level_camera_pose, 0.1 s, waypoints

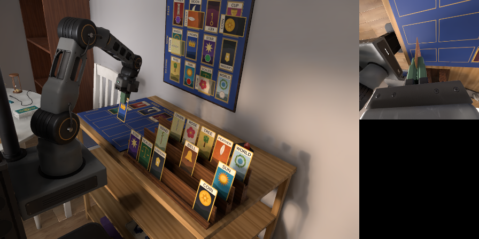R -233 469 1140, -18 97 -16, 73 24 64, 0. Base. Camera 635, 3 44 90, 100 -6 0
R442617535482597484573524564000 B500500500

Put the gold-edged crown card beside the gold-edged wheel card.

R438622552476595480571531563000
